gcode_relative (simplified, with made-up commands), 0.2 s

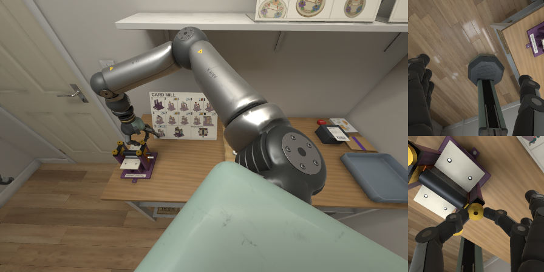R 600 -226 187, 1 -3 -100, -17 -98 3, 18, tips 0 -19 144, 23 77 145, 0 17 146, -23 78 145. L 594 192 373, 0 0 -100, 0 -100 0, 126, tips 0 76 145, 23 -74 147, 0 -74 147, -23 -74 147. Base. Head -54 48. Camera 103 -64 702, 39 -54 -75, -81 -59 0

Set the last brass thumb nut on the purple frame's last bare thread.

T1 G91 G1 X0.0 Y0.3 Z-3.1 A0.1 B0.4 C0.0 S3.6
